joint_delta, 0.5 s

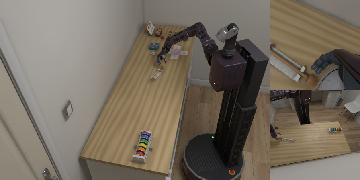R joints 69 101 -103 83 100 -37 28, 291 -575 899, -9 36 -93, 67 -67 -33, 44, tips 13 11 104, 20 68 105, 5 68 105, -8 34 56, -18 33 51. Torso joints 715. Base. Camera 818 1215 2271, -11 -74 -67, -98 21 -7

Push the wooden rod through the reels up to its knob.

R494477477443538504456501t500500500i500500500m500500500r500500500l500500500 B500500500
